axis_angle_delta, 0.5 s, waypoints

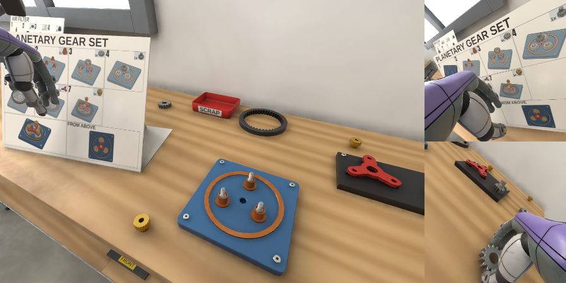R 401 -360 17, 0 0 -100, 98 19 0, 47, tips 15 15 124, 24 77 125, 6 77 126, -10 40 66. L 370 474 173, -1 0 -100, -71 -71 0, 28, tips 15 -25 125, 24 -68 126, 6 -68 125, -10 -40 66. Base. Head 26 36. Camera 203 38 334, 72 35 -59, 44 -90 0

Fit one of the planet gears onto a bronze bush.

right position: 0.0 0.0 0.0; gripper: 2.8; thumb: 0.0 1.1 -0.1; index: -0.1 -0.5 0.0; middle: 0.0 -0.6 -0.1; ring: 0.0 0.0 -0.2
left gripper: 2.8; thumb: 0.0 0.1 0.0; index: 0.0 0.0 0.0; middle: 0.0 0.1 0.0; ring: 0.0 0.0 0.0
base: 0.0 0.0 0.0
